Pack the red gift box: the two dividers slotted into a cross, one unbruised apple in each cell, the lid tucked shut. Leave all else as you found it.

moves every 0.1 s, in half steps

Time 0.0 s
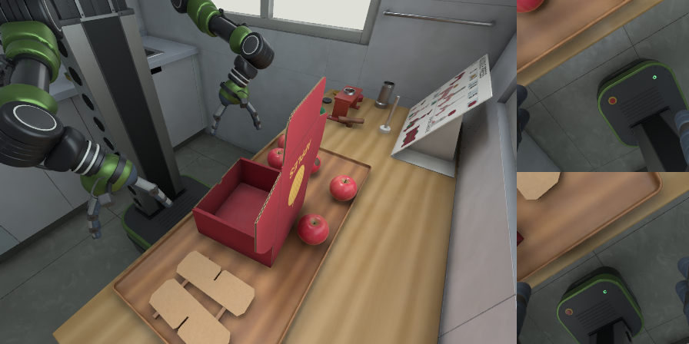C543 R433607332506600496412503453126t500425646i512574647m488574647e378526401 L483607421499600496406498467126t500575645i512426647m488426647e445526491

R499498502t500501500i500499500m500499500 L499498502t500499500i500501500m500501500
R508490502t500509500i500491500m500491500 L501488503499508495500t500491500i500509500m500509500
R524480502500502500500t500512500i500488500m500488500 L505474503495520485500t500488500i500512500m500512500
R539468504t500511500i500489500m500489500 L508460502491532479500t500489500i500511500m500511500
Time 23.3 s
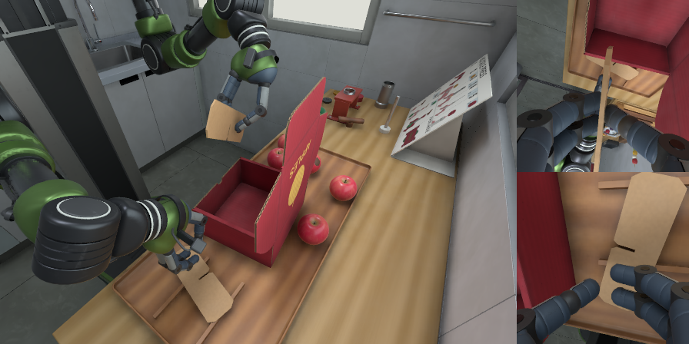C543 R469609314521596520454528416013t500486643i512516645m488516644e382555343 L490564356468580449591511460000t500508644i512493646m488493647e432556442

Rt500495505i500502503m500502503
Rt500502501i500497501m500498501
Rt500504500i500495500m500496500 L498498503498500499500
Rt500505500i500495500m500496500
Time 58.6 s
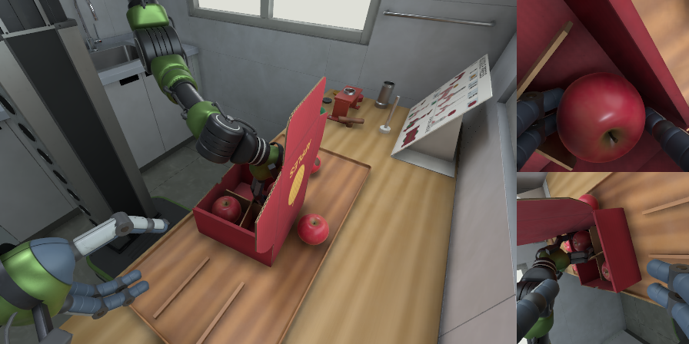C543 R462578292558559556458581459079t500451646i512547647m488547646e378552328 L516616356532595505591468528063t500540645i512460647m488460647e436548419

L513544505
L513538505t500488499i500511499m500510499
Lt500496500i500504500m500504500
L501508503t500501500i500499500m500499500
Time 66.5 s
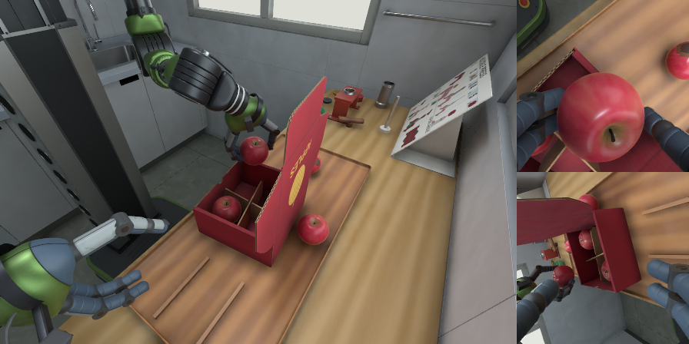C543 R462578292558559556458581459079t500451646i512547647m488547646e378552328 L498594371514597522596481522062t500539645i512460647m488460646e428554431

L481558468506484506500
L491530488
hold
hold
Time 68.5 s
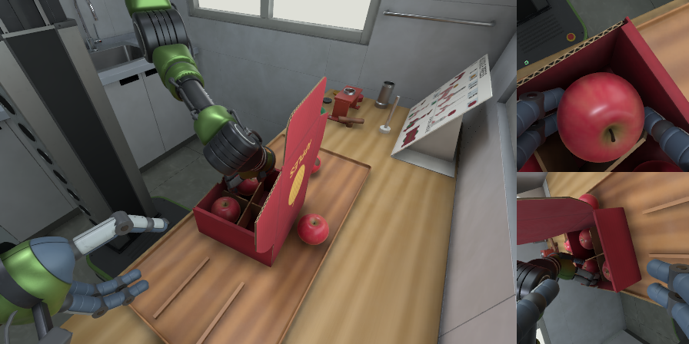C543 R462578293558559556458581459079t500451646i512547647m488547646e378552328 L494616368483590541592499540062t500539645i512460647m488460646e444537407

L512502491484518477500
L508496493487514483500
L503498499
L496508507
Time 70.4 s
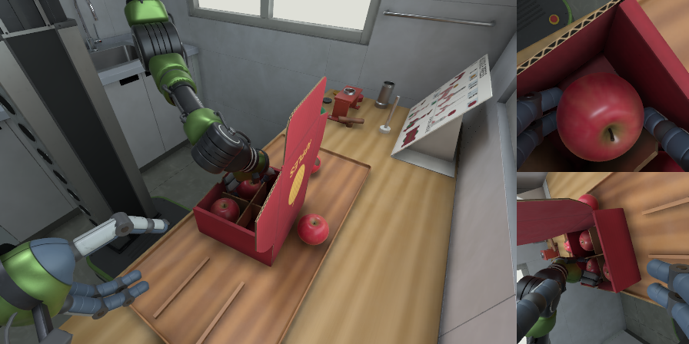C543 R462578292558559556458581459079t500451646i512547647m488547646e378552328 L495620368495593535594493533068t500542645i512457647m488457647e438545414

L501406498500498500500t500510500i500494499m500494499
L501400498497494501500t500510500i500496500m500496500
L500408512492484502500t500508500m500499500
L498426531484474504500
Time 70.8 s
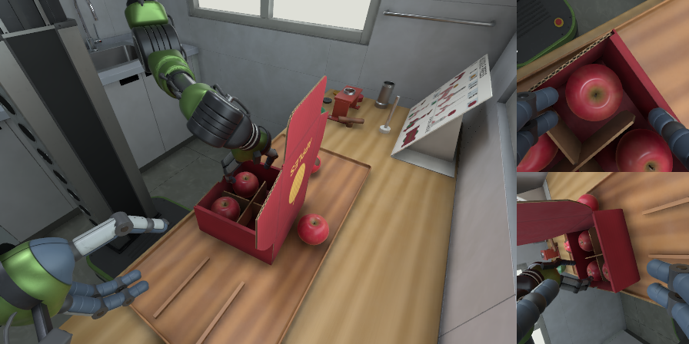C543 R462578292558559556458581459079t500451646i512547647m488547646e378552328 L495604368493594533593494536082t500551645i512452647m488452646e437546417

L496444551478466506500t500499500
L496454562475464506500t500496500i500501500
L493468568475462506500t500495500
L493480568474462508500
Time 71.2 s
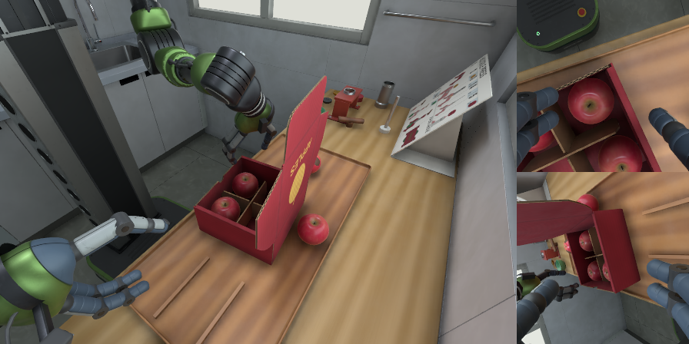C543 R462578292558559556458581459079t500451646i512547647m488547646e378552328 L494595377485597517584504555080t500550645i512453647m488453646e436551426

L493492568474460508500
L494498566473460507500
L493506568474460505500
L493510568474462505500
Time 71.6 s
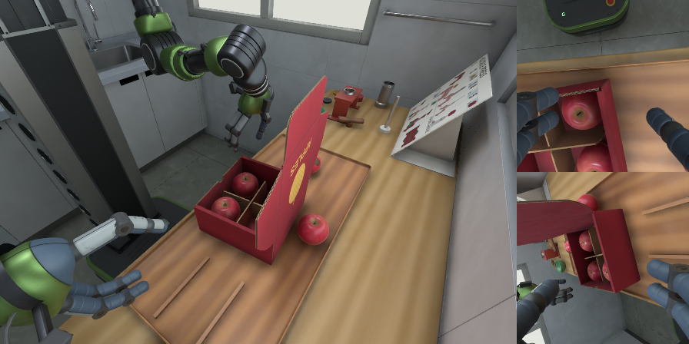C543 R462578292558559556458581459079t500451646i512547647m488547646e378552328 L493594388479598496568517572078t500548645i512453647m488453646e433555437

L493514568475462506500
L491516567474462508500
L491518567474462508500
L491518567474462505500
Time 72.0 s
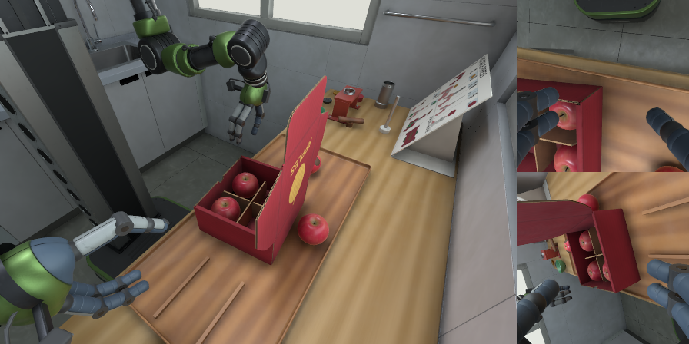C543 R462578292558559556458581459079t500451646i512547647m488547646e378552328 L492597399478595476549532581078t500548645i512453647m488453646e427558447

L491518567474460505500
L491516567474460505500
L491514567473462507500
L491514567474462505500
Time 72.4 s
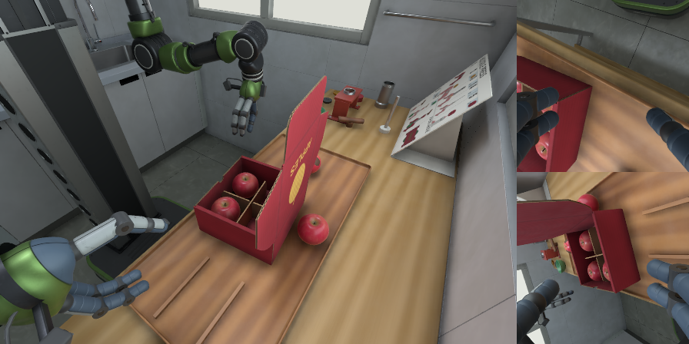C543 R462578292558559556458581459079t500451646i512547647m488547646e378552328 L491600410483588456527547584078t500548645i512453647m488453646e418560455

L492512565475462506500
L491510564475460506500
L491506564475462506500
L490506566474462505500
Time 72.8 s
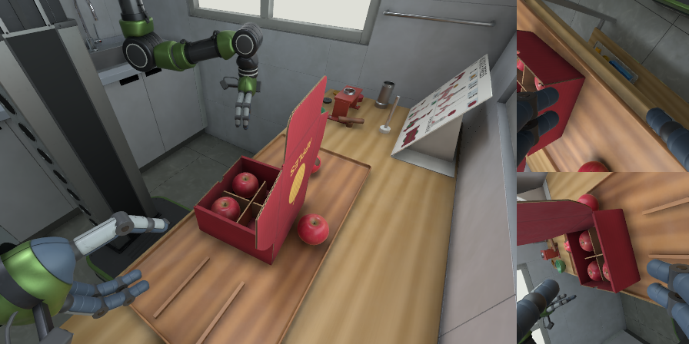C543 R462578292558559556458581459079t500451646i512547647m488547646e378552328 L489602420492579440505561579078t500548645i512453647m488453646e410560459

L490504566474462505500
L490502561475462506500
L492500542484474504500
hold
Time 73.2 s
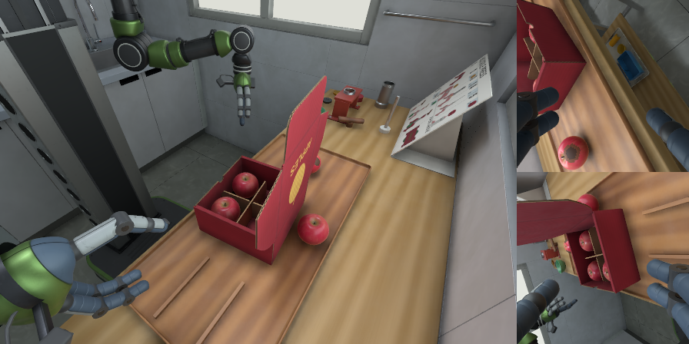C543 R462578292558559556458581459079t500451646i512547647m488547646e378552328 L488602430504569428487572568078t500548645i512453647m488453646e402559459

L499500506
L499500502500500500500
hold
hold
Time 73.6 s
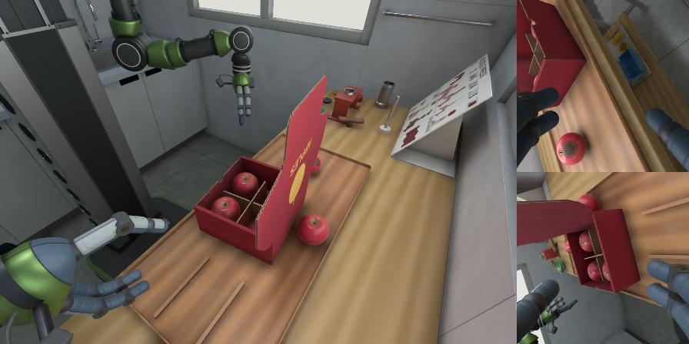C543 R462578292558559556458581459079t500451646i512547647m488547646e378552328 L488602431505569428486572568078t500548645i512453647m488453646e402559458

B500504496
B501511488
B501521479
B502529470
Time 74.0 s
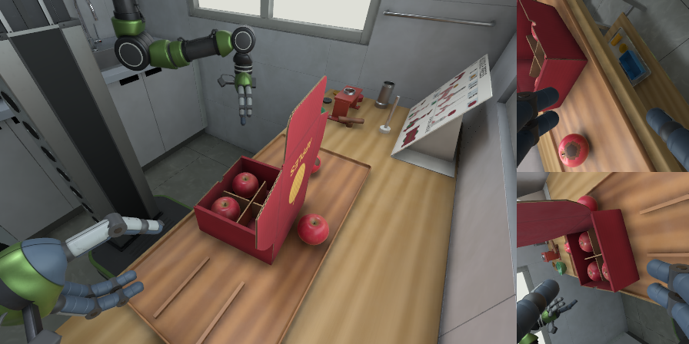C543 R459578292560558555457581461079t500451646i512547647m488547646e378552331 L490602430503569428488572568078t500548645i512453647m488453646e405559461

B503537462
B504544455
B505551448
B506557441
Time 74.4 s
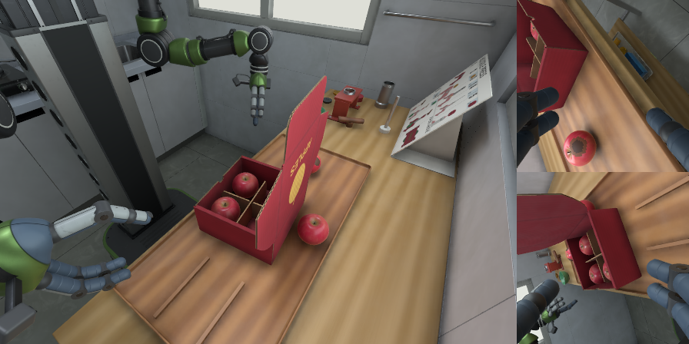C543 R453578297566559547452581466079t500451646i512547647m488547646e377552345 L501602430494569428497572569078t500548645i512453647m488453646e420559470

B507562435
B507566431
B507569428
B508572426
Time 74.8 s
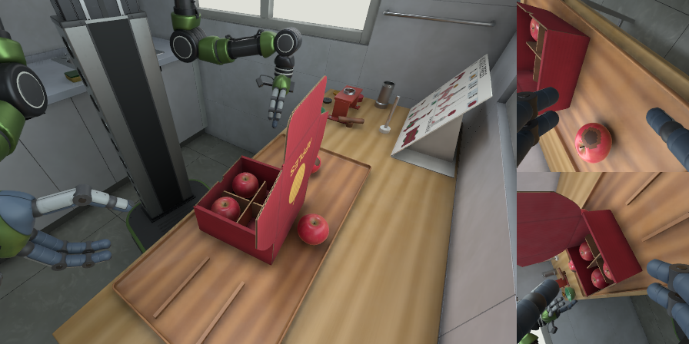C543 R444578304574559533447581476079t500451646i512547647m488547646e378552367 L516602425479569431510572569078t500548645i512453647m488453646e445559481

B509574424
B509574423
B508573424
B508571426
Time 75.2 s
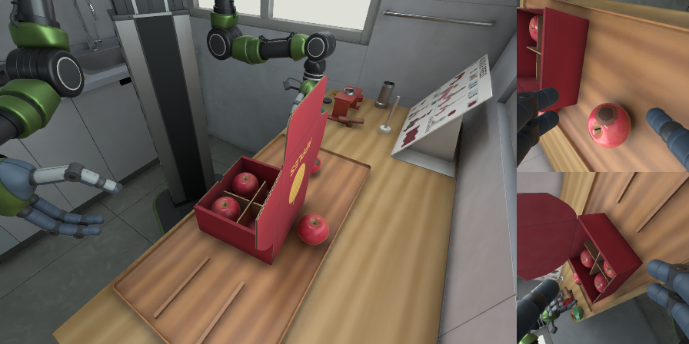C543 R436578315579559516442581488079t500451646i512547647m488547646e385552390 L533602417465569437525572565078t500548645i512453647m488453646e476559487

B508568429
B507565432
B506560437
B505555443
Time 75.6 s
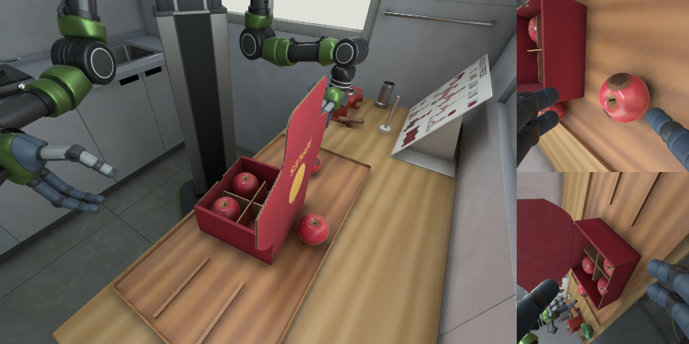C543 R430578326581559500441581500079t500451646i512547647m488547646e395552409 L546602406453569445537572559078t500548645i512453647m488453646e503559486

B505549450
B504542457
B503534464
B502526473
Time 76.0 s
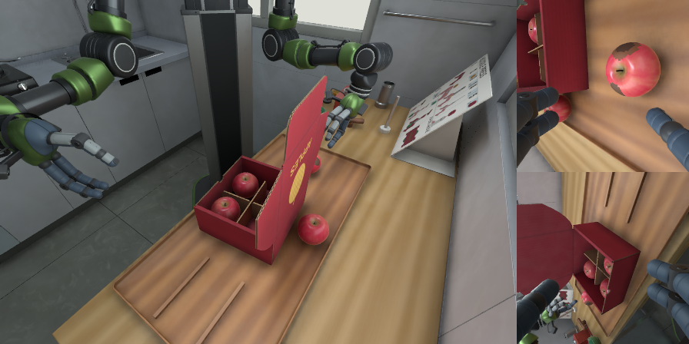C543 R429577333580559489442581507079t500451646i512547647m488547646e404552420 L553602398446569452544572553078t500548645i512453647m488453646e521559483

B501518481
B500509490
hold
hold
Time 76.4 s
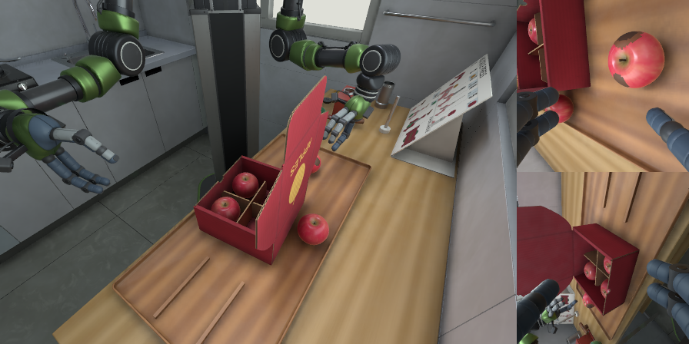C543 R428577335580559486442581510079t500451646i512547647m488547646e407552424 L555602396444569454546572552078t500548645i512453647m488453646e526559481

hold
hold
hold
L505502496
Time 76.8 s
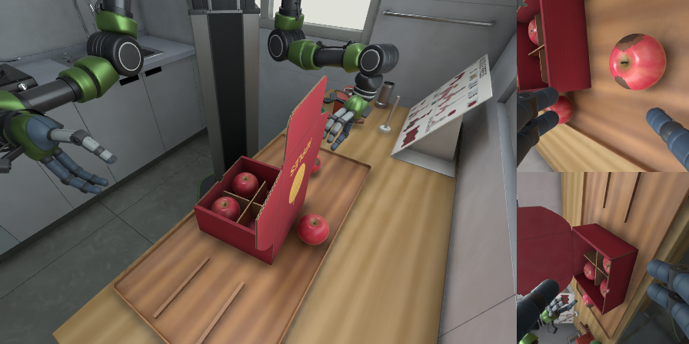C543 R427578335580559486442581510079t500451646i512547647m488547646e407552423 L554602396445569453546572552078t500548645i512453647m488453646e526559481

L512514463504494505500
L520528426511488509500
L520536398517482515500
L513534394521478519500
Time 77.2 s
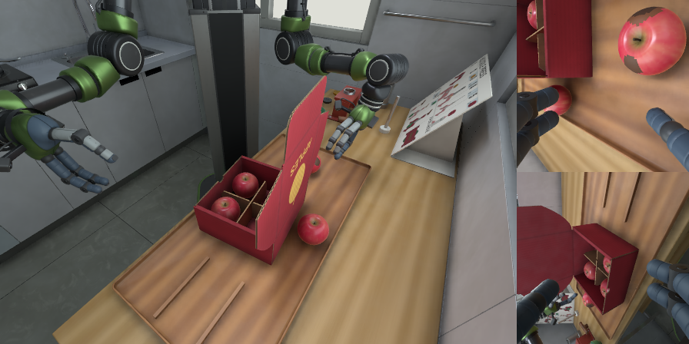C543 R427578335580559486442581509079t500451646i512547647m488547646e407552423 L557606385444569454540571558078t500548645i512453647m488453646e533560472

L502526402525474521500
L492520414526472522500
L486514425526470522500
L480510431526470522500
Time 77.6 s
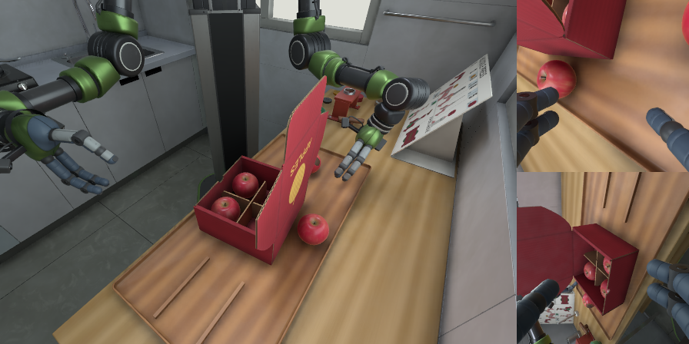C543 R427578335580559486442581510079t500451646i512547647m488547646e407552424 L556611369442568455520565573078t500548645i512453647m488453646e542558456

L478506434526470522500
L476506438526472522500
L474504441526472522500
L473504443526472522500
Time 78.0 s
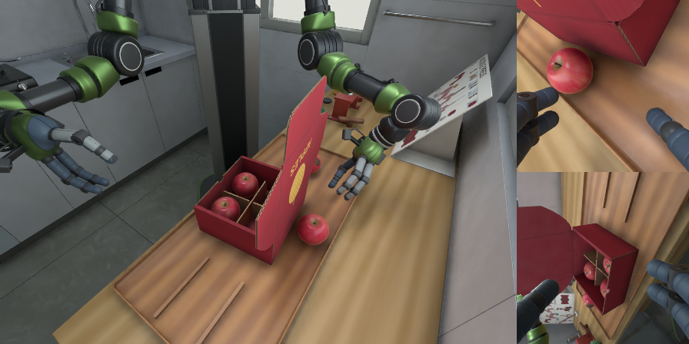C543 R427578335580559486442581510079t500451646i512547647m488547646e407552424 L552612357441568456498553585078t500548645i512453647m488453646e547554444

L473502447526472522500
L472502449524472523500
L471500451524472523500
L472500453525472521500
